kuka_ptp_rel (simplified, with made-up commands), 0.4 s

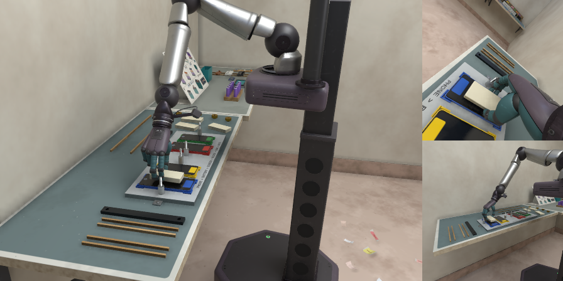R joints -13 69 38 102 12 1 -85, 328 400 51, 0 0 -100, -13 99 0, 39, tips 15 19 125, 23 74 125, 6 73 125, -10 43 56, -22 41 51. Torso joints 794. Base. Camera -136 1280 573, 30 -87 -39, -94 -33 1

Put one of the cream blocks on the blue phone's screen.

PTP_REL {A1 -0.20, A2 1.07, A3 -0.12, A4 -0.62, A5 -0.30, A6 -0.34, A7 -0.21}
GRIP(24.7)
